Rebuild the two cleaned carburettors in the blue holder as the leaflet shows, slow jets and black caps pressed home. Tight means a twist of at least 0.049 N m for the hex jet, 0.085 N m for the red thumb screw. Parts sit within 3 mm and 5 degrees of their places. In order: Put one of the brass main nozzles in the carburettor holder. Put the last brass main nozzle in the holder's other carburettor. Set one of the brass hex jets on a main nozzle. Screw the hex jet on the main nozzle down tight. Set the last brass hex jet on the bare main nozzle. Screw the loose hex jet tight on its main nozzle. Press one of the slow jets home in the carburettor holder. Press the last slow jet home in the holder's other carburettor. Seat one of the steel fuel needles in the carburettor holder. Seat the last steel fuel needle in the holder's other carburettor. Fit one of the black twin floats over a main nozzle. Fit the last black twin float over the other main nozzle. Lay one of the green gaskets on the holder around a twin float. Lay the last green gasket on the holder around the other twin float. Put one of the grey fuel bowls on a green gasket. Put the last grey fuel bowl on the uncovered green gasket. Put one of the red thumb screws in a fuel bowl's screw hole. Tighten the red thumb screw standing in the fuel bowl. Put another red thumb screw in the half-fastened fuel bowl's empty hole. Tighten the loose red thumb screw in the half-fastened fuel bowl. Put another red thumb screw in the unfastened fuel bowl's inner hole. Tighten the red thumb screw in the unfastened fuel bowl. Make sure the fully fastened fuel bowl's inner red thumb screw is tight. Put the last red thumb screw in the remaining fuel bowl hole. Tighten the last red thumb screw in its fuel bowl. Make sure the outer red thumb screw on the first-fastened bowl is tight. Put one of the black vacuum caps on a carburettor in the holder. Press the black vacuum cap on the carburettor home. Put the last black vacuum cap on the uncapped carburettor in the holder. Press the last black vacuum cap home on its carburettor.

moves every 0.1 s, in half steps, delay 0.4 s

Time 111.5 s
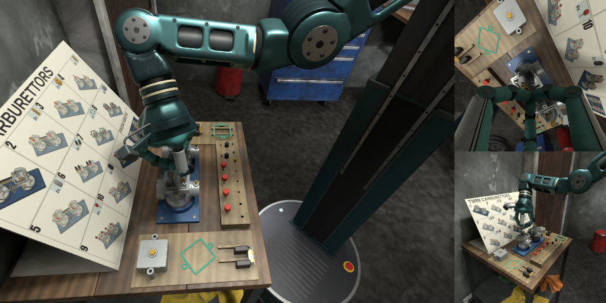C546 R478594331500600500445500584002t500491636i508505636m492505636e534529351

hold
hold
R502514501
R503526503
R503530503
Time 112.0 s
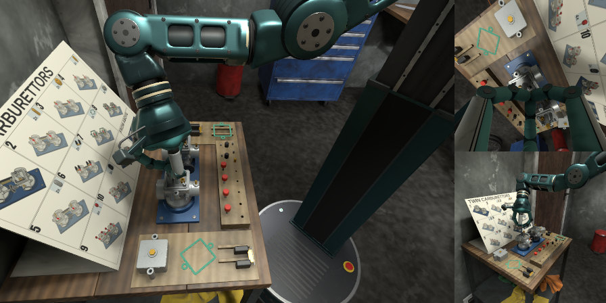C546 R477594330500600501443499582002t500491636i508505636m492505636e532527350

R499524502
R500514500
hold
hold
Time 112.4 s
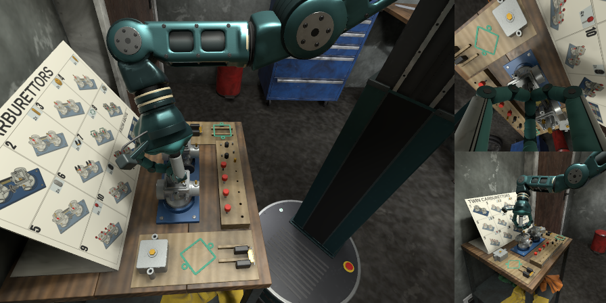C546 R477598330500600501443500582002t500491636i508505636m492505636e531526350

hold
Rt500506496i491494492m509494493
R500504500t500511492i485490486m515491487
R500508500t500513490i482489482m518489483
R500510500
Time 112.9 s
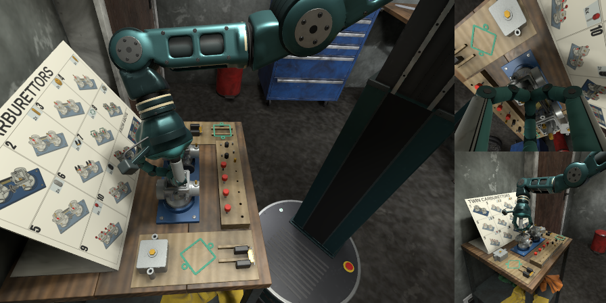C546 R477599330500600501443499582002t500491635i508505636m492505636e531525350

R502514501i482489483
R502520501i482489483
R502524501i482489483m518489484
R502526501
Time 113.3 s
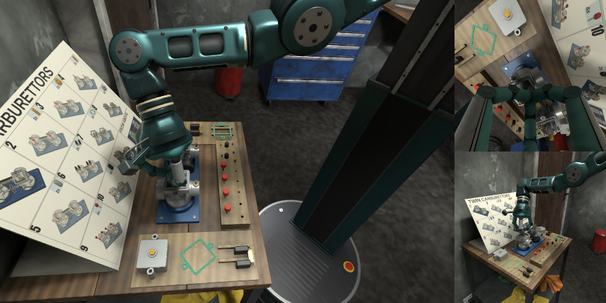C546 R477600330500600501443499582001t500491635i508505636m492504636e530525350

hold
hold
R500520500
R500512500
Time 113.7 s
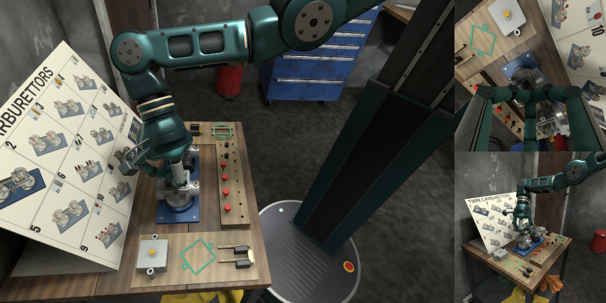C546 R477600330499600500443499582001t500491635i508505635m492505635e529523350

R500506500
R502502501
hold
hold
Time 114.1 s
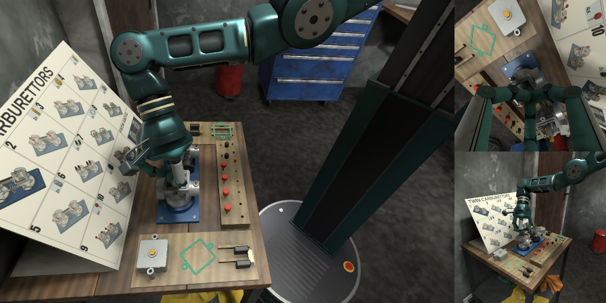C546 R477600330499600500443499582001t500491635i508505635m492505635e529523350

R500502500
hold
hold
Rt500510493i486492488m514492488
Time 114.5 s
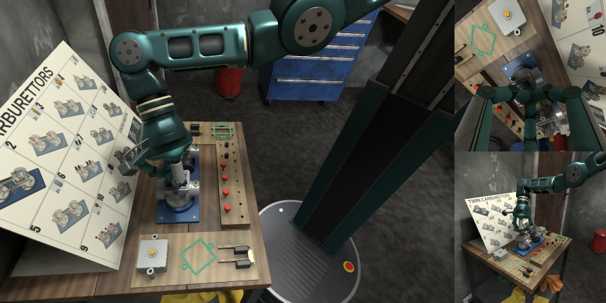C546 R477600330500600501443499582001t500491635i508505635m492504636e530525350

Rt500504497i495497496m505497496
Rt500499500i501500500m500500501
Rt500498500m499501500
Rt500498500i502501500m498501500
Rt500498500i502501500m498501500
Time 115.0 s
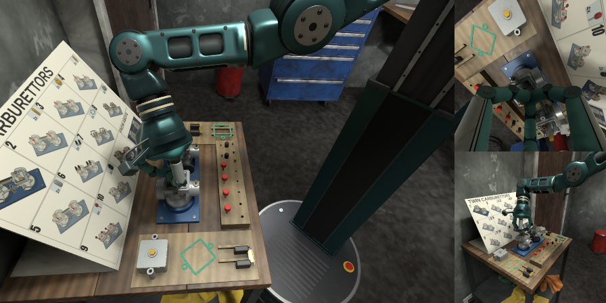C546 R477600330500600501443499582001t500491635i508505636m492504636e530525350

Rt500496500i503502500m497502500
Rm497502500
hold
hold
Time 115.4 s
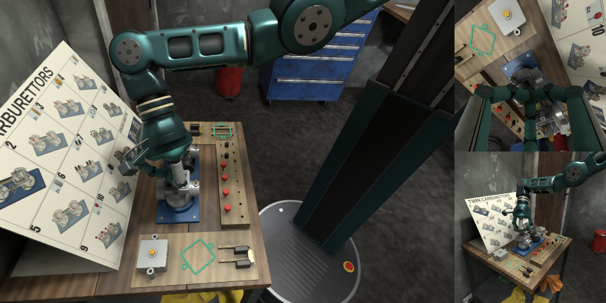C546 R477600330500600501443499582006t500489635i510506636m490505636e530525350

R500498500499500502500t500500501m499501501
R500488500496500509500i501501501
R502476501494500519500t500500501
R511472504495492528500
R521478513497476533500
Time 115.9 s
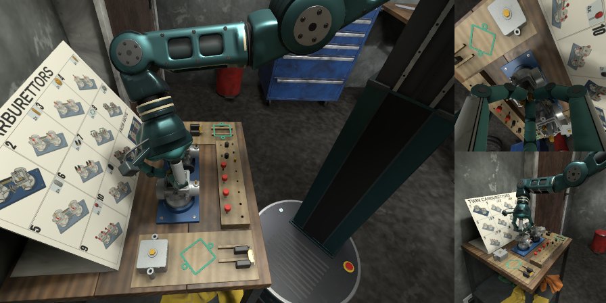C546 R477601330500600501443499582012t500485635i512507636m488507636e531525350

R532488522503458542500
R540496529511442554500
R551508535521426556500
R558522543536416549500
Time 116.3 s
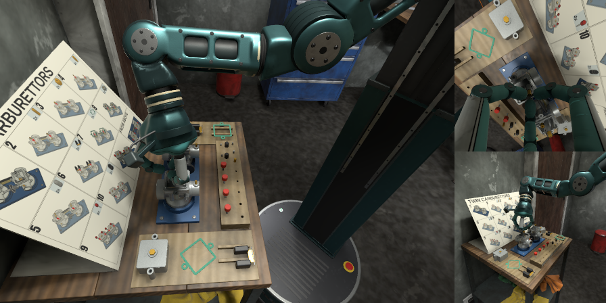C546 R478596331485599497440493580013t500485636i513508637m487507636e543538352

R561534548549412535500
R561538548558410521500
R557538546562410507500
R557538546564412497500
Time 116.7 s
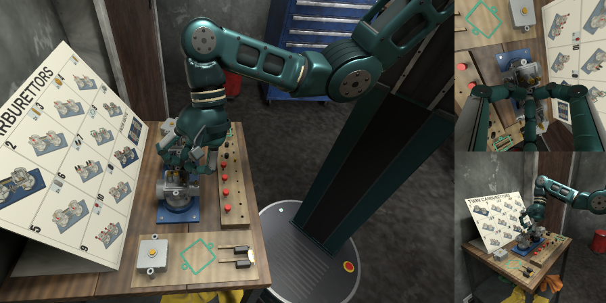C546 R486596337454588492420462546013t500485636i513508637m487508636e566551354

R550532542556420488500
R540526533543436478500
R528520526531448471500
R523518522526452463500
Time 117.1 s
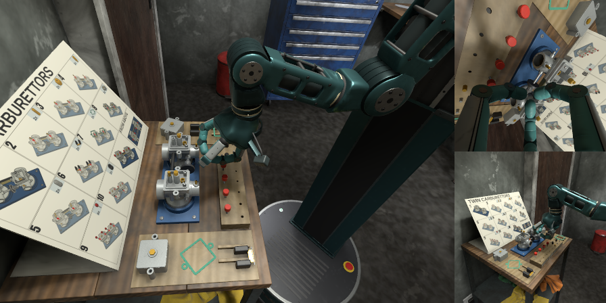C546 R497602346446584493418446483013t500485636i513508637m487508636e578554354

R525518523523448460500
R528520526518444460500
R528520526511446461500
R522514520506458464500
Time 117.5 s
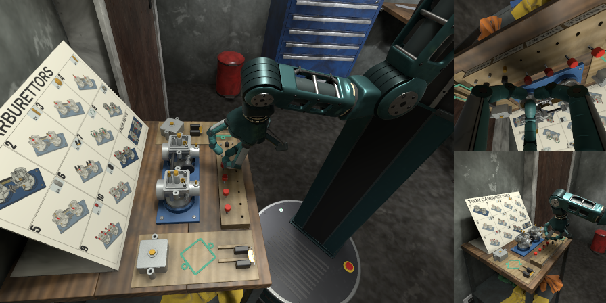C546 R507609354463593498436473428013t500485636i513508637m487508636e580555354

R514508512503472471500
hold
hold
R501500498500500500500
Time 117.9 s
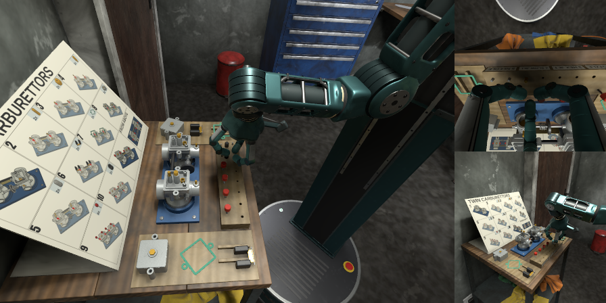C546 R513613359490600500463496407013t500485636i513508637m487508636e576554353

R501500498
hold
hold
hold
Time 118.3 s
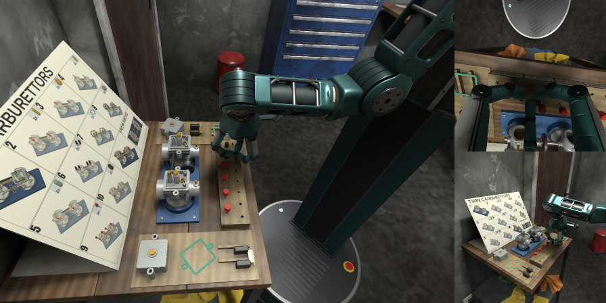C546 R514614360500600500471500404013t500485636i513508637m487508636e574553353

R500514500
R502528501
R502532501
R500526500
